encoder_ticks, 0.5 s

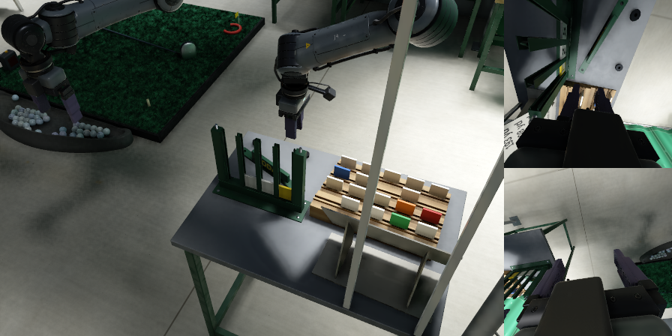R joints 16 5 18 84 -1 -100 -19, 501 -405 357, 0 0 -100, 0 -100 0, 94. L joints 50 24 -116 102 -53 -44 71, 206 99 224, 0 0 -100, -100 1 0, 32. Torso joints 786. Base. Camera 1054 428 1022, -61 -34 -72, -43 90 -6
2227,2108,2258,2998,2041,909,1837,94,2617,2326,732,3212,1444,1549,2852,32,786,0,0,2048

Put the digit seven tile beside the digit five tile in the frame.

2227,2108,2258,2999,2041,909,1837,94,2523,2430,630,3173,1738,1519,2600,32,786,0,0,2048
